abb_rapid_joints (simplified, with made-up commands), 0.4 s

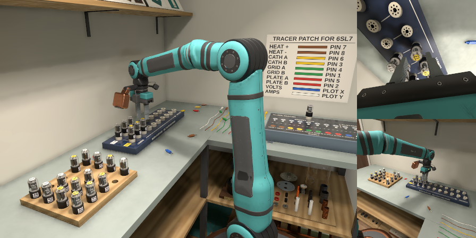R joints 41 4 100 0 77 -100, 533 -415 123, 0 0 -100, -85 52 0, 42. Base. Camera 227 745 514, 11 -94 -33, -99 -11 -2
MoveAbsJ [41.4,3.5,99.7,0.3,76.7,-99.8], v10, fine, tool0;
g_MoveTo 41.8;
Set_base [0.0,0.0,0.0];

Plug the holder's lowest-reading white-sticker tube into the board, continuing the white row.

MoveAbsJ [33.8,1.9,99.2,0.3,78.8,-96.4], v200, fine, tool0;
Set_base [0.0,0.1,0.0];
